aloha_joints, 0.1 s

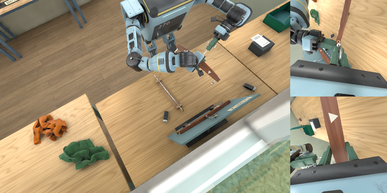R joints 103 27 -63 83 -72 82 -135, 537 -36 235, -13 66 -74, 13 -73 -67, 41. L joints 94 29 -45 105 91 -81 80, 502 32 296, 14 -73 -67, -13 66 -74, 4. Torso joints 435. Base. Camera 976 -520 1074, -43 9 -90, 44 89 -12
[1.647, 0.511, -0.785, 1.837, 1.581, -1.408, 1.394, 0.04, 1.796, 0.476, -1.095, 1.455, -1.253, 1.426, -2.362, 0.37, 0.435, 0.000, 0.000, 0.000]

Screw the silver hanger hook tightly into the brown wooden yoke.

[1.639, 0.509, -0.792, 1.855, 1.559, -1.394, 1.413, 0.00, 1.797, 0.476, -1.095, 1.455, -1.252, 1.427, -2.361, 0.28, 0.435, 0.000, 0.000, 0.000]
